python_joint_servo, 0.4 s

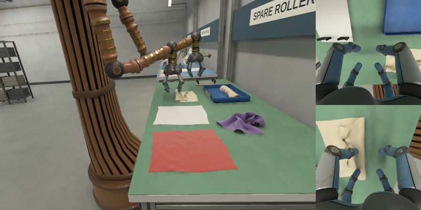R joints -50 0 15 109 0 -108 -99, 450 15 884, 0 0 -100, -70 72 0, 86, tips 0 -53 179, 52 0 179, 0 52 179, -52 0 179. L joints 13 16 -16 97 5 -112 138, 639 244 937, 0 0 -100, 70 -72 0, 70, tips 0 45 179, 44 0 179, 0 -45 179, -44 0 179. Torso joints 545. Base. Camera 433 -1133 1186, -9 93 -34, 100 7 -7
right.servo_j([-0.880, -0.001, 0.270, 1.896, -0.003, -1.891, -1.733])
right.gripper.move(0.086)
right.move_thumb(0.000, -0.053, 0.179)
right.move_index(0.052, 0.000, 0.179)
right.move_middle(0.000, 0.052, 0.179)
right.move_ring(-0.052, 0.000, 0.179)
left.servo_j([0.230, 0.277, -0.274, 1.692, 0.085, -1.959, 2.408])
left.gripper.move(0.070)
left.move_thumb(0.000, 0.045, 0.179)
left.move_index(0.044, 0.000, 0.179)
left.move_middle(0.000, -0.045, 0.179)
left.move_ring(-0.044, 0.000, 0.179)
torso.move(0.545)
base.move(0.000, 0.000, 0.000)

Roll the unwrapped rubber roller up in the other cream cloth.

right.servo_j([-0.881, -0.006, 0.266, 1.885, 0.000, -1.873, -1.727])
right.gripper.move(0.085)
right.move_index(0.053, 0.000, 0.179)
right.move_middle(0.000, 0.053, 0.179)
right.move_ring(-0.053, 0.000, 0.179)
left.servo_j([0.229, 0.293, -0.270, 1.675, 0.087, -1.953, 2.406])
left.move_middle(0.000, -0.044, 0.179)
